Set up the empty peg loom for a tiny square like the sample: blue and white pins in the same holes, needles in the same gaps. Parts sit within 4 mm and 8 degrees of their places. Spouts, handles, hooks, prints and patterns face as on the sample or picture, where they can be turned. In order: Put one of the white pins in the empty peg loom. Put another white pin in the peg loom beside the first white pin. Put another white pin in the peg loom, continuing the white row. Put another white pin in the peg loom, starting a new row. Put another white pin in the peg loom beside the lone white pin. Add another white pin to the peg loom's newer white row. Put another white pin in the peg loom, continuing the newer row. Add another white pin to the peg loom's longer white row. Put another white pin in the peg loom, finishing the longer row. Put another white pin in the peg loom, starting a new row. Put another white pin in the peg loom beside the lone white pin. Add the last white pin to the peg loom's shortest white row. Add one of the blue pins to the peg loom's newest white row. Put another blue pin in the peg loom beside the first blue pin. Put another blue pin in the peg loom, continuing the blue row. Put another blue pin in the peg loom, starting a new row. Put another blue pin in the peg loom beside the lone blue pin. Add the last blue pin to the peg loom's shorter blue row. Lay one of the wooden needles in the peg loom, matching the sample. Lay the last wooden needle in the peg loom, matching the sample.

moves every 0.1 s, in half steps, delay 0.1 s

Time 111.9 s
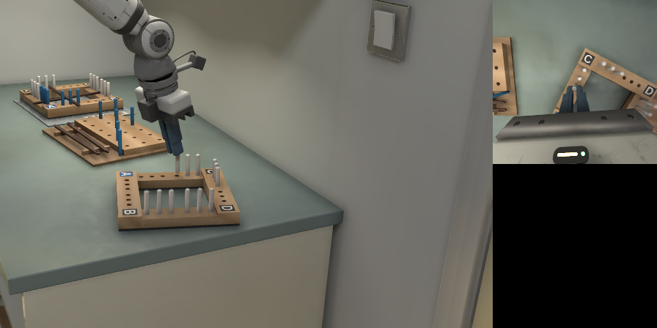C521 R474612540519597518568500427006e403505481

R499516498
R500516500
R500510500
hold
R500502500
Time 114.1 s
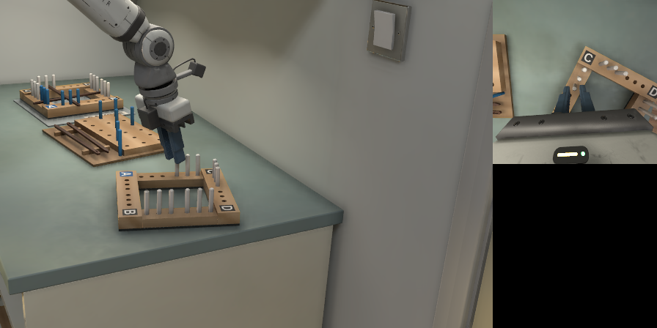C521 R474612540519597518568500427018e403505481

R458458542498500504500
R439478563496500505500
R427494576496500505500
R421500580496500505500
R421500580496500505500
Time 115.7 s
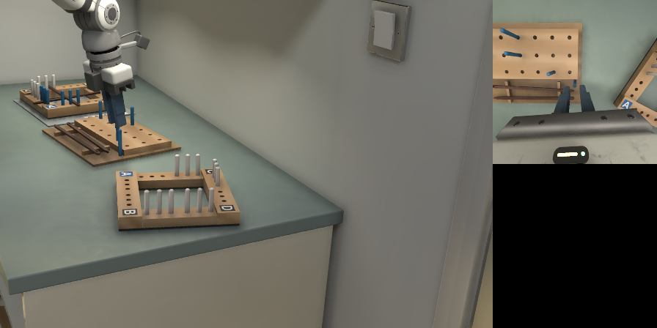C521 R441610573513598512569500427018e391507496

R500540500
R500524500
hold
R500502500
R500500500500500500482
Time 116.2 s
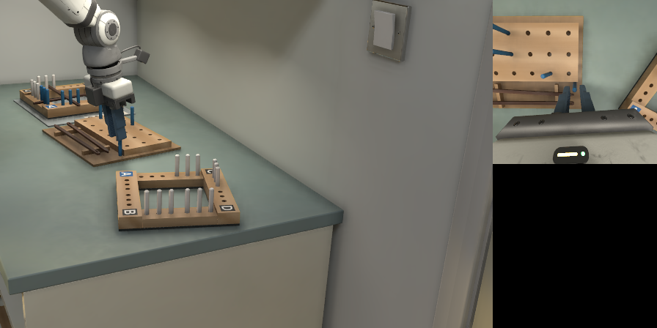C521 R441617573513598512569500427018e393510499

hold
hold
hold
R500496500
R500476500
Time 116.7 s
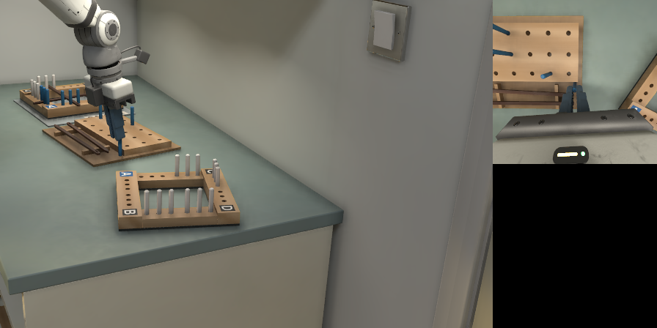C521 R441617573513598512569500427006e393510499

R501452497
R505428490
R513416480
R533430455
R551456431
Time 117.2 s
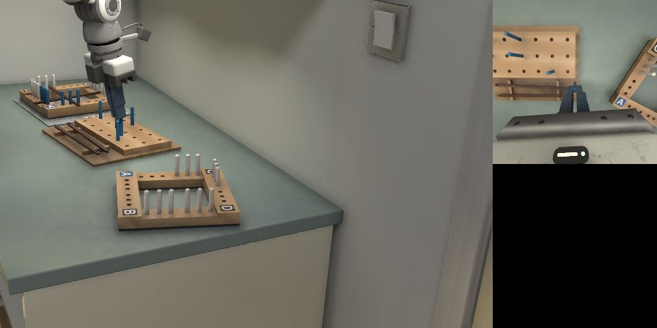C521 R443603571513598512569500427006e391505493

R566482417
R568494413
R567502412
R564508415
R550530434
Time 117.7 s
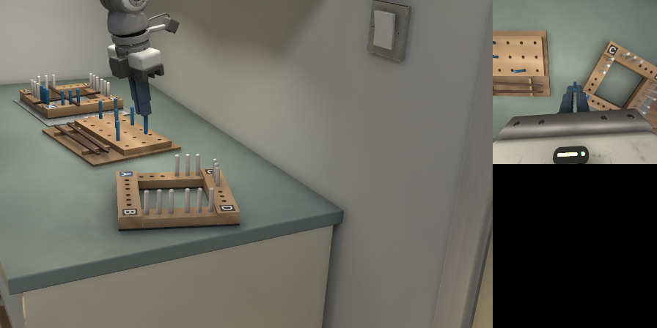C521 R461598547512598513569501427006e396501479

R534552457
R516562477
R506558494
R500538500
R500518500
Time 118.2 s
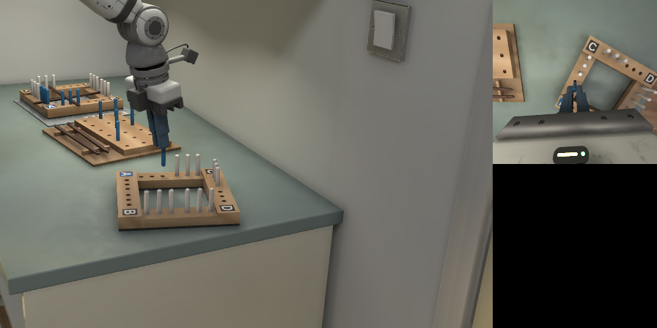C521 R468610539513598512569500427006e401503480

hold
hold
hold
R497506499
R497512499
R498514501
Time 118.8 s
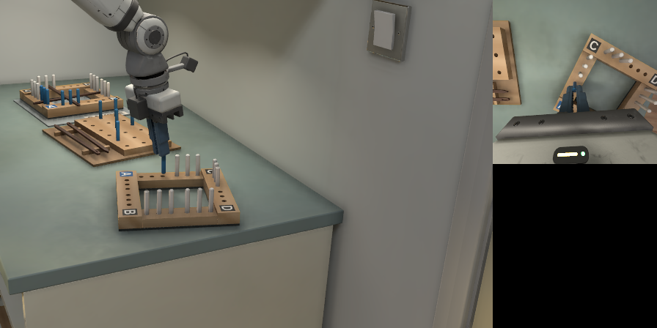C521 R467613539513598512569500427006e402504481

R500514500
R500510500
hold
hold
R500508500
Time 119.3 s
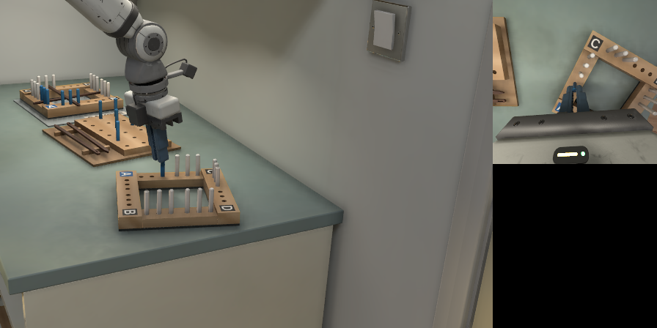C521 R467616539513598512569500427006e403505482

R500514500
R501518502
R501520502
R500518500
R500516500
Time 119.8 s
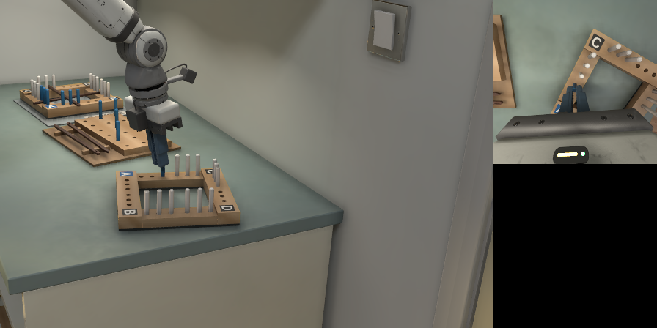C521 R467618539513598512569500427006e404506483

R500512500
R500506500498500501512
hold
hold
R501504502
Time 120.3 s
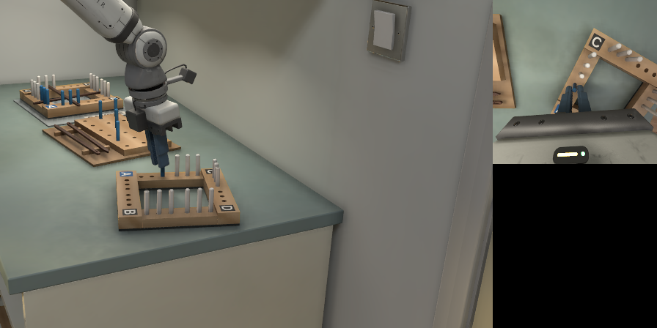C521 R467619539513598512569500427014e403506483

R500494500
R498468501
R498446504
R485444521
R471458547
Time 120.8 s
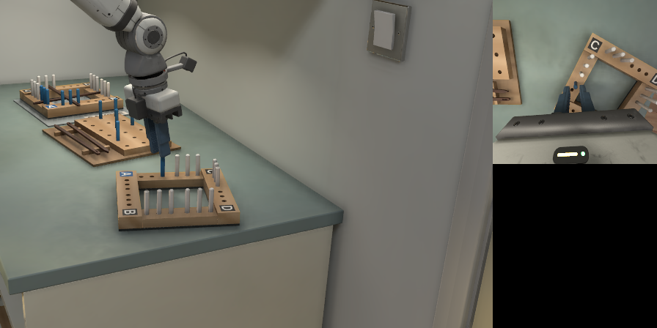C521 R466610541513598512569500427018e400503481

R457476573
R447492587
R444500594
R443500596
R442500595
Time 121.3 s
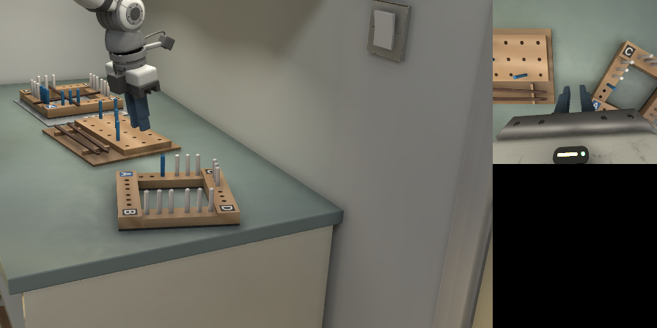C521 R454607561513598512569499427018e396505489

R441500593
R446502590
R451508579
R467514555
R480514532
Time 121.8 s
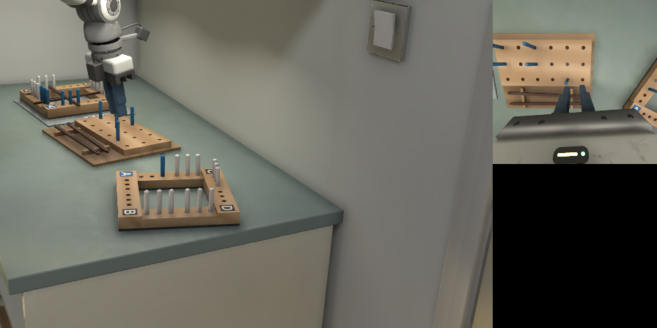C521 R439608584513599511569499427018e392512502

R493510514
hold
hold
hold
R500500500500502500500
hold
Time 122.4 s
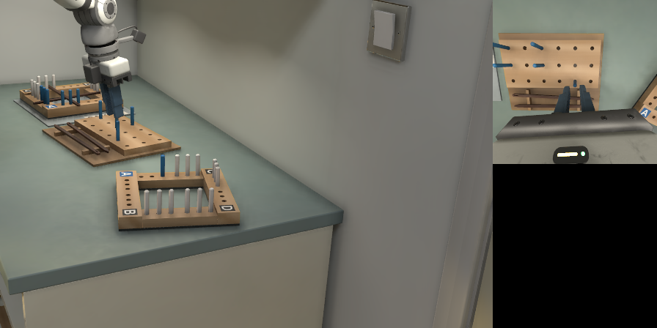C521 R437610587513598512569500427018e391514505

R503504501
R503512501
R503524501
R500534500
R500530500
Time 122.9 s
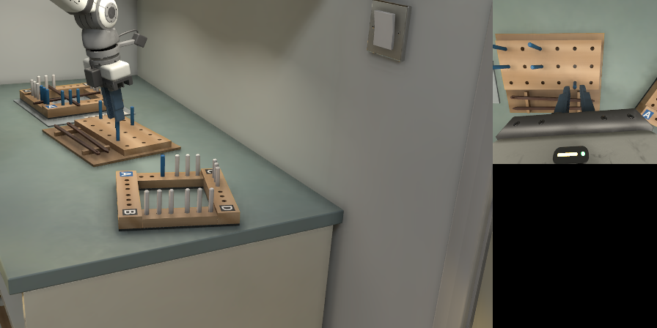C521 R438613587513598512568500427018e392515506

R500520500
R500510500
hold
hold
R500498500500500500482
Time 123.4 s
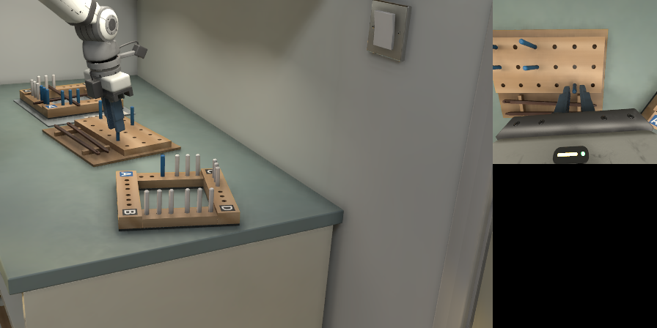C521 R438618587513598512568500427018e393517508

hold
hold
hold
hold
hold
R500496500
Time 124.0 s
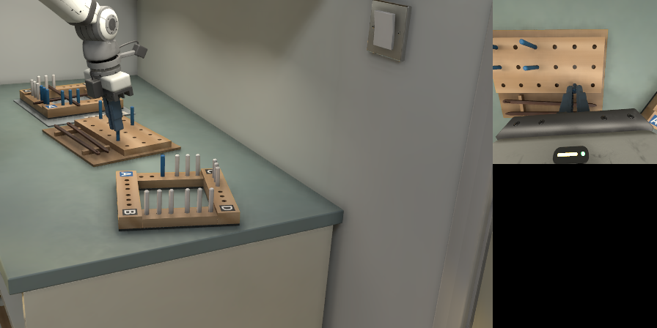C521 R438618587513598511568500427006e393517508

R500476500
R501452497
R502428489
R509416477
R524430449
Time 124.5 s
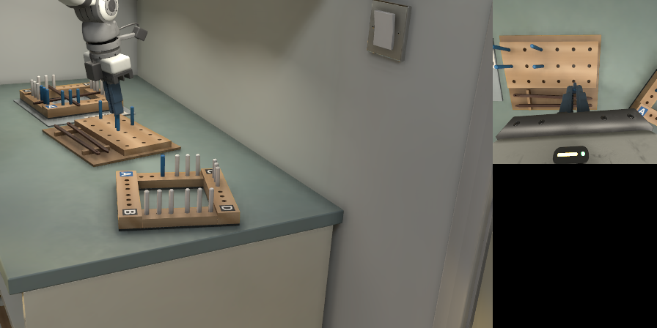C521 R439603585513598512568500427006e391511502

R538456423
R545480407
R547494400
R549500399
R549500399
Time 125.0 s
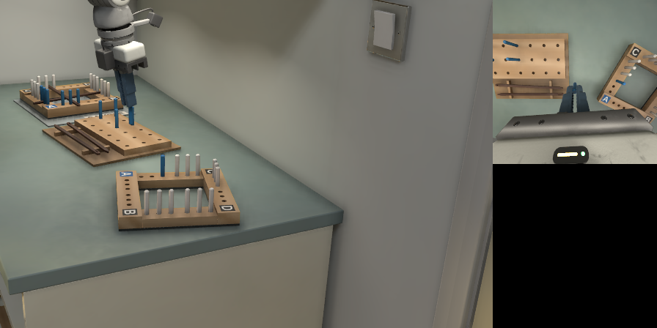C521 R451598561513598512568500427006e392502486

R549502399
R545508404
R536528427
R525550450
R513564475
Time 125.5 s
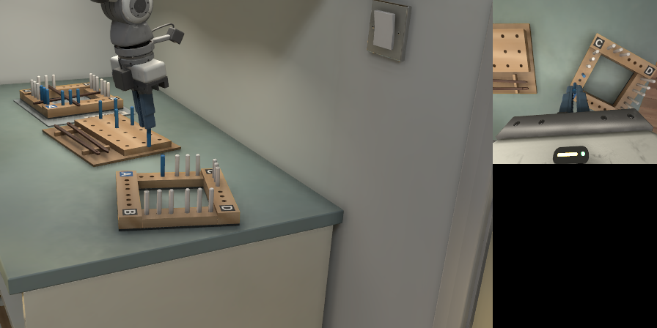C521 R462604539513598512568500427006e395500478

R503560493
R500538500
R500516500
R500504500
hold
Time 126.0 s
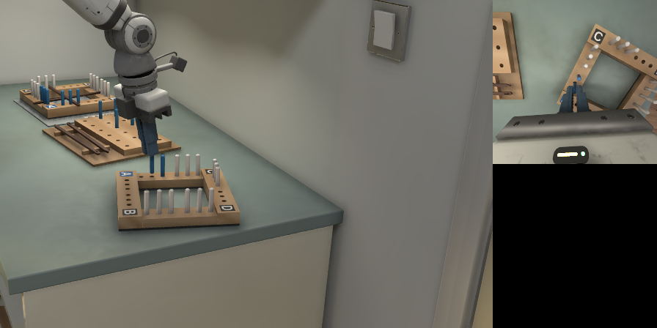C521 R463613538513598512568500427006e399502480

hold
hold
R499504498
R499508498
R499512498
R500514500
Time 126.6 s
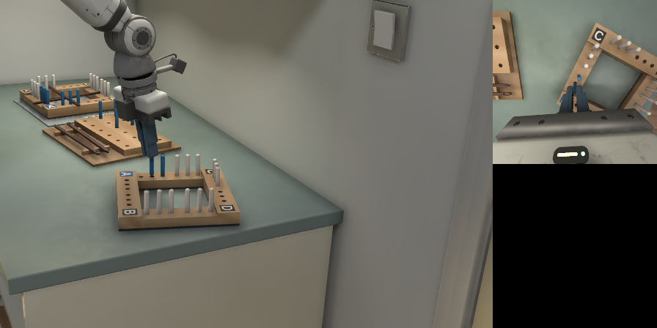C521 R462614538513598512568500427006e399502480

R500510500
hold
hold
R500508500
R500514500
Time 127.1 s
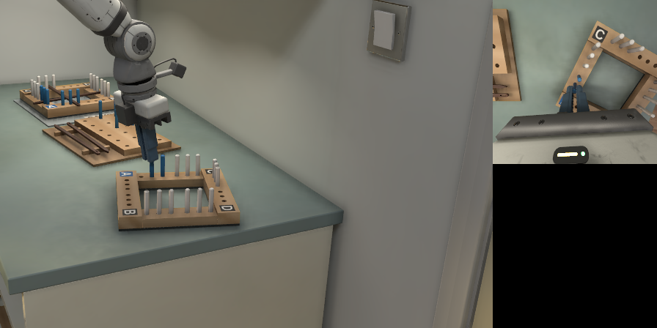C521 R462615538513598512568500427006e399503481

R500518500
R500518500
R500516500
R500512500
R500508500
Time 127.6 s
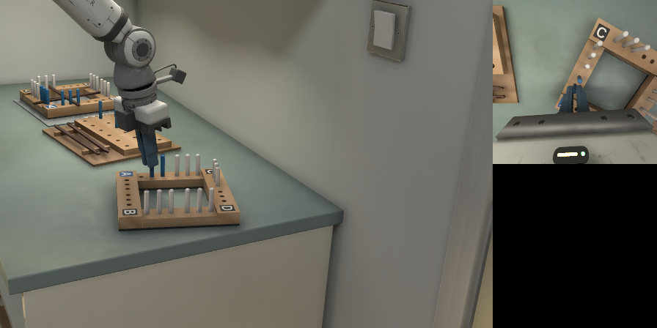C521 R462618538513598512568500427006e401504482

R500502500498500501512
hold
hold
hold
R500494500
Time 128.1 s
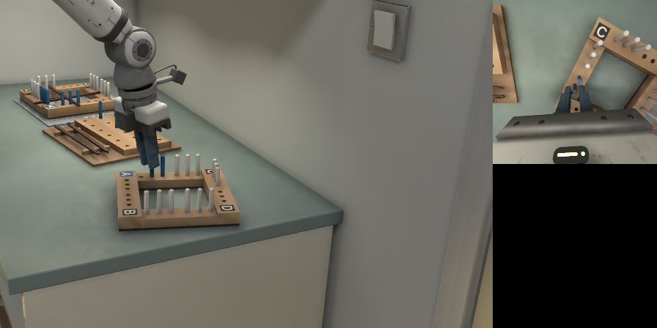C521 R462619538513599511568499427018e401504482

R500470500
R498448504
R491446523502498499500
R480460546
R471478573500496500500
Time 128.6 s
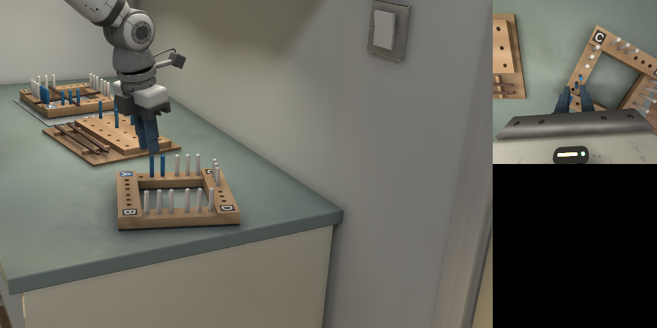C521 R461609541513598512569500427018e396502481

R464492592
R461498599501496502500
R460500600501496502500
R461500599500496500500
R460500600500496500500
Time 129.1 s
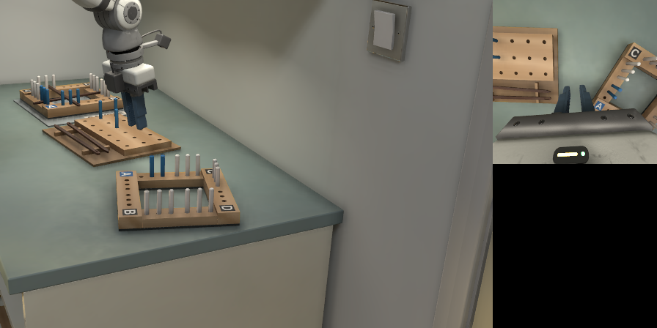C521 R451607566512598512571500430018e395508494

R461500599500496500500
R461500599502496499500
R460500600503494501500
R460500597
R464504592500496500500
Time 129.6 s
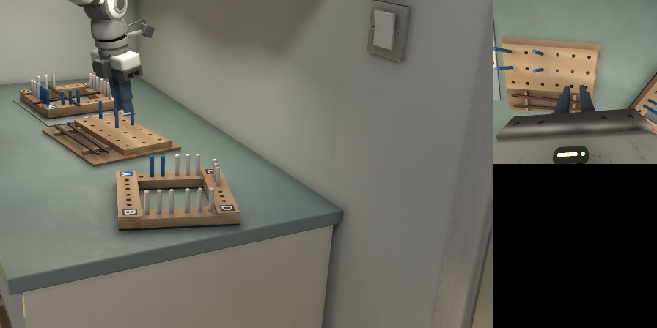C521 R441607591512598513574500432018e393516507

R468508580500496500500
R478512557
R487514532
R494512513
hold
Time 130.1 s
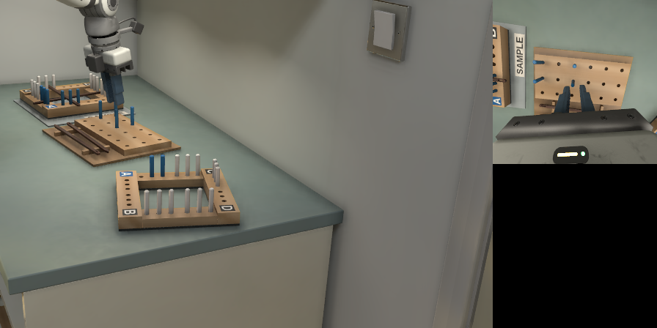C521 R433610610511599513575500434018e392529520

hold
hold
hold
R497518499
R497536499
R497536499
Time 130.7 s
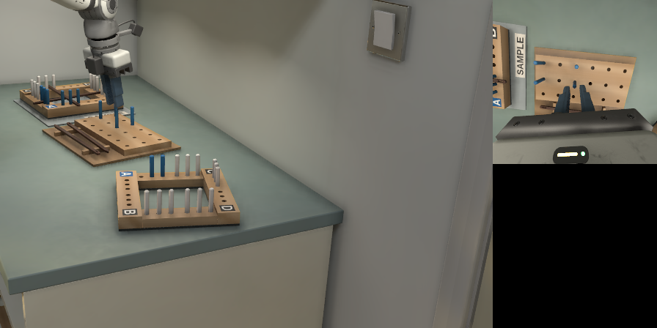C521 R433611610511598513575500434018e392529520

R500522500
R499510498
hold
hold
R500498500500500500482
